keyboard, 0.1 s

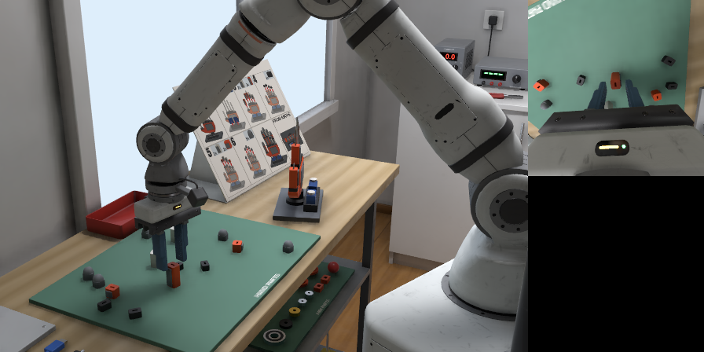R -165 537 985, 1 100 0, -65 0 -76, 35. Base. Camera 600, 0 36 93, 100 0 0

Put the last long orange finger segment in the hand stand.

> f4
